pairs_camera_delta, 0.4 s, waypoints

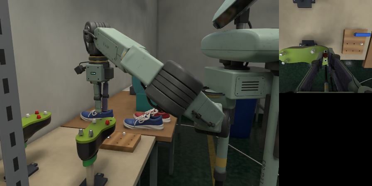R -135 47 742, -1 98 21, 25 -20 95, 12. Camera 420, 0 -98 -21

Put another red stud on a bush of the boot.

position x=+0 y=+8 z=+2 rotation rx=+0.0 ry=+0.0 rz=+0.1 grip=-4
